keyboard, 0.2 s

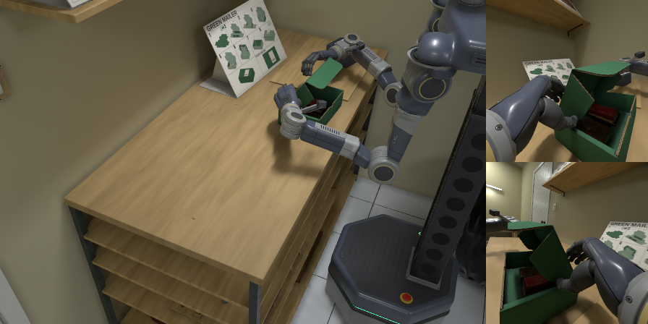R 278 837 1529, -37 63 -68, -79 -60 -13, 46, tips 15 16 124, 21 76 125, 4 77 125, -12 78 122, -28 80 109. L 187 829 1346, 31 62 72, 38 62 -69, 47, tips 15 -16 124, 21 -79 125, 4 -77 125, -13 -78 122, -28 -80 109. Base. Camera 1762, 0 64 77, 100 0 0

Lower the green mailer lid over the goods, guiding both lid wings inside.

R> f8 x2 L> d1 r1 x15 index -1 1 0
